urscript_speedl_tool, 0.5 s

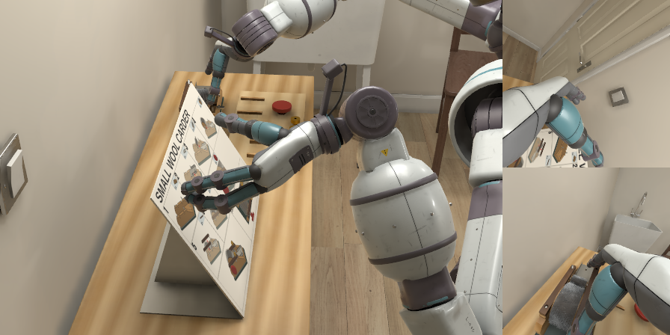R -102 802 1610, -39 92 4, -3 -5 100, 119, tips 22 -25 146, 30 131 153, 5 143 151. L -64 570 899, -92 15 37, 30 -36 89, 119, tips 21 13 152, 30 -130 154, 6 -130 154. Base. Camera 923, 0 55 83, 100 0 0

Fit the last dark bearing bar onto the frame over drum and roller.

speedl(in_tool([-0.004, 0.000, 0.011, 0.00, 0.00, 0.00]), a=5) # right
rq_move(0) # right
set_thumb([0.000, 0.000, 0.000]) # right
set_index([0.000, 0.000, 0.000]) # right
set_middle([0.000, 0.000, 0.000]) # right
speedl(in_tool([0.000, 0.000, 0.000, 0.00, 0.00, 0.00]), a=5) # left
rq_move(0) # left
set_thumb([0.000, 0.000, 0.000]) # left
set_index([0.000, 0.000, 0.000]) # left
set_middle([0.000, 0.000, 0.000]) # left
set_base([0.000, 0.000, 0.000])
